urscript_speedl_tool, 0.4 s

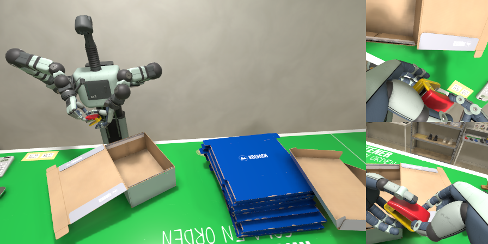R -459 503 864, 61 79 4, -4 8 -100, 11, tips 13 23 104, 13 56 105, 6 38 53, -9 36 47. L -427 516 863, -98 21 -4, -21 -98 0, 68, tips 13 1 104, 17 -80 106, 4 -80 105, -11 -80 102. Base. Camera 766, -1 53 85, 100 1 0

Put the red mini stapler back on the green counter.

speedl(in_tool([0.001, -0.001, 0.001, 0.00, 0.00, 0.00]), a=5) # right
rq_move(255) # right
set_thumb([0.000, 0.000, 0.000]) # right
set_index([0.000, 0.000, 0.000]) # right
set_middle([0.000, 0.000, 0.000]) # right
set_ring([0.000, 0.000, 0.000]) # right
speedl(in_tool([-0.003, 0.001, -0.179, 0.00, -0.01, 0.02]), a=5) # left
rq_move(40) # left
set_thumb([0.000, 0.000, 0.000]) # left
set_index([0.000, 0.000, 0.000]) # left
set_middle([0.000, 0.000, 0.000]) # left
set_ring([0.000, 0.000, 0.000]) # left
set_base([0.000, 0.000, 0.000])
